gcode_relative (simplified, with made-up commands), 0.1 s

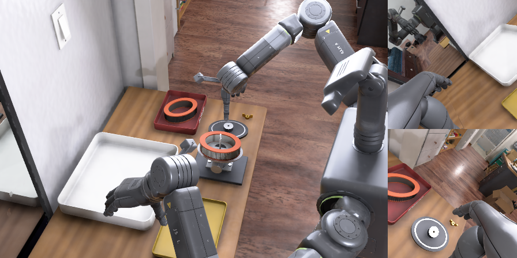R 493 -268 155, 0 0 -100, 28 -96 0, 96, tips 15 -15 122, 21 105 124, 4 109 124, -13 110 120, -27 105 102. L 474 334 314, 0 0 -100, -100 0 0, 96, tips 15 12 123, 21 -106 124, 4 -106 125, -13 -107 122, -28 -104 102. Base. Camera 94 845 1153, 31 -66 -68, -91 -42 -1

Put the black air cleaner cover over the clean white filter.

T1 G91 G1 X1.9 Y-9.2 Z-19.6 A0.1 B-0.3 C0.5 S95.9
